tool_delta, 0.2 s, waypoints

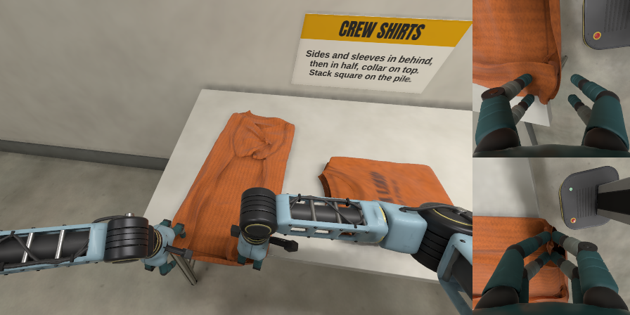R 41 575 180, 0 100 -1, -28 0 -96, 0, tips 18 -8 131, 19 7 132, -19 5 131, -19 -8 131. L -172 587 199, 7 96 27, -26 28 -93, 56, tips 18 36 131, 19 -36 131, -19 -36 131, -19 36 131. Base. Head 6 49. Camera 1413, 0 75 66, 100 0 0

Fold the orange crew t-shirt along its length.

R500500499501500500500t500523487i500468478m500470479r500530480 L504508513507499497501t500500500i500500500r500500500 B500500500
